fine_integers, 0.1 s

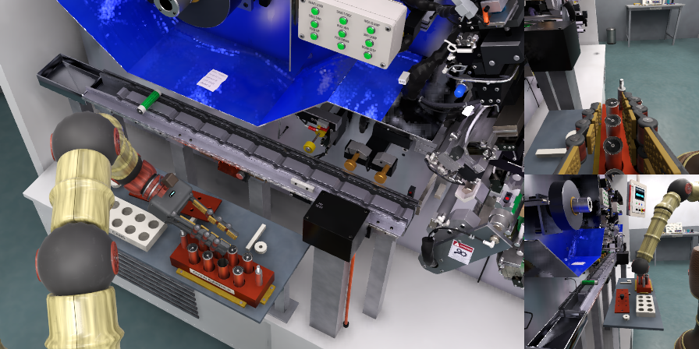R 493 267 116, 26 -90 -34, -96 -28 1, 28. Base. Camera -29 -457 1428, 42 47 -78, 73 -68 -2
49331,26720,11635,17074,-12702,11884,2830,0,0,0

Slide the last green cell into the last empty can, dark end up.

49390,27716,14731,16778,-14738,11392,2831,0,14,3
